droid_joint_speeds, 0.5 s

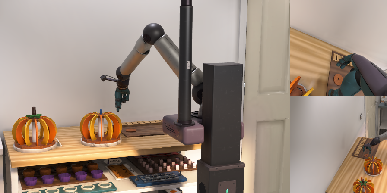R joints -52 43 -32 90 -14 23 65, 610 237 155, 5 6 -100, 95 -31 3, 68, tips 15 5 124, 24 88 126, 6 89 125, -10 40 66, -21 39 60. Torso joints 771. Base. Camera -1805 968 637, 93 -34 -17, -34 -94 0

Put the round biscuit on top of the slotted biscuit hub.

[0.27, 0.34, 0.05, -0.08, 0.04, -0.22, -0.09, 0.29, 0.000, 0.000, 0.000, 0.000, 0.000, 0.000, 0.000, 0.000, 0.000, 0.000, 0.000, 0.000, 0.000, 0.000, 0.000, 0.000, 0.000, 0.000, 0.000]
